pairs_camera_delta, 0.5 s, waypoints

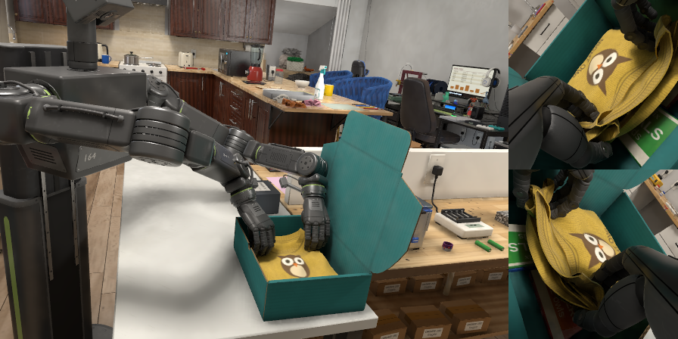R 13 192 941, -8 96 28, 75 24 -62, 22, tips 13 22 105, 18 57 105, 4 56 105, -11 56 102, -23 56 92. L 136 188 985, -8 96 28, -4 -28 96, 24, tips 12 -21 105, 17 -57 105, 4 -57 105, -10 -56 102, -23 -57 92. Base. Camera 1302, 9 -95 -31

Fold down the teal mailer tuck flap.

R: position x=-5 y=-7 z=+4 grip=+12 thumb thumb_x=+0 thumb_y=-8 thumb_z=+0 index index_x=+0 index_y=+8 index_z=+0 middle middle_x=+0 middle_y=+8 middle_z=+0 ring ring_x=+0 ring_y=+9 ring_z=+0 little little_x=+0 little_y=+11 little_z=+0 | L: position x=+0 y=-8 z=+5 grip=+10 thumb thumb_x=+1 thumb_y=+7 thumb_z=+0 index index_x=+0 index_y=-7 index_z=+0 middle middle_x=+0 middle_y=-7 middle_z=+0 ring ring_x=+0 ring_y=-9 ring_z=+0 little little_x=+0 little_y=-9 little_z=+0 | base forward=+0 left=+0 turn_left=+0.0
